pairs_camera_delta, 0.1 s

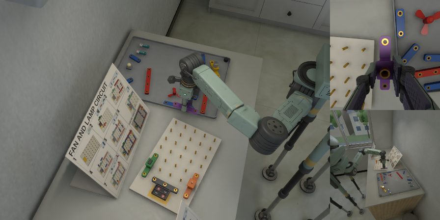R 87 -23 1399, -3 57 82, 40 -75 53, 26. Base. Camera 1227, 3 -58 -82

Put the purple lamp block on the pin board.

position x=+0 y=+42 z=-32 rotation rx=-0.7 ry=+1.2 rz=+1.0 grip=-10 | base forward=+0 left=+0 turn_left=+0.0
